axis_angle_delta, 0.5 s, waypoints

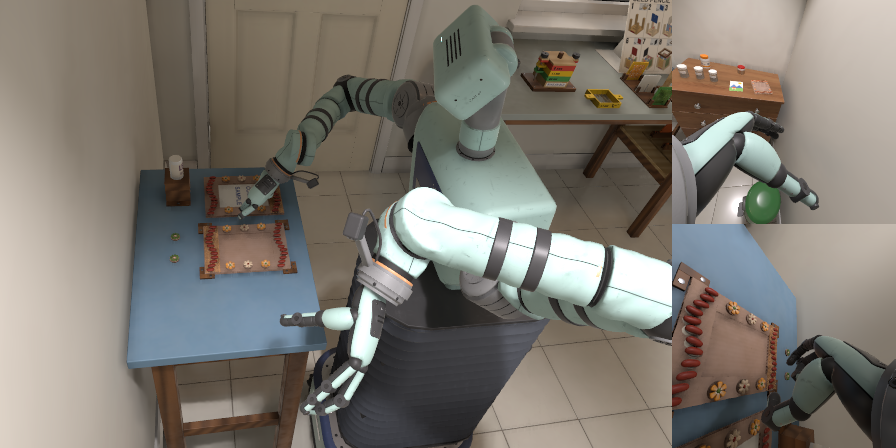R 429 -229 84, 30 -28 -91, 68 73 0, 29, tips 13 11 91, 13 68 91, 6 37 62. L 425 411 479, 83 -2 -55, 16 -95 28, 81, tips 13 10 103, 18 -89 104, 3 -89 105. Base. Camera 512 722 1023, -22 -67 -71, -98 17 13

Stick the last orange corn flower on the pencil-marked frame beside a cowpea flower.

right position: 2.5 1.5 1.8; rotation: 0.05 0.01 1.00 5.6; gripper: 2.9; thumb: 0.0 0.0 0.0; index: 0.0 0.0 0.0; middle: 0.0 0.0 0.0
left position: 0.0 0.0 0.0
base: 0.0 0.0 0.0
